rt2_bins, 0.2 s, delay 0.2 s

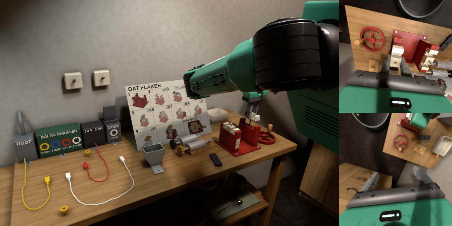R 578 -305 1193, 0 0 -100, 77 64 0, 100. L 567 -113 1004, -1 0 -100, -18 98 0, 27. Base. Camera -281 598 1447, 86 -31 -40, -32 -95 3

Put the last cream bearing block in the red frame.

0 128 128 128 128 128 128 23 128 128 123 128 128 128 216 128 128 128
